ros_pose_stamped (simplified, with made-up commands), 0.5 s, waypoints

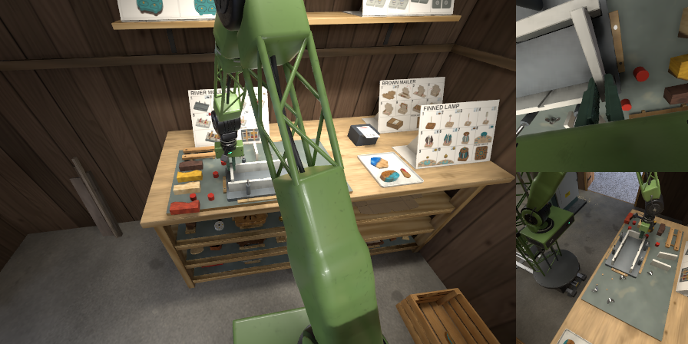R 728 188 915, 0 0 -100, 0 100 0, 11. Base. Camera 23 182 1534, 73 -11 -67, -15 -99 0
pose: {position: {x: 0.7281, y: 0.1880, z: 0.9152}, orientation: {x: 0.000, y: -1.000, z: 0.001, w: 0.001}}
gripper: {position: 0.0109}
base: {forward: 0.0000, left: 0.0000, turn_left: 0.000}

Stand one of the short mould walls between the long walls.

pose: {position: {x: 0.7277, y: 0.1879, z: 0.8990}, orientation: {x: 0.000, y: -1.000, z: 0.001, w: 0.002}}
gripper: {position: 0.0000}
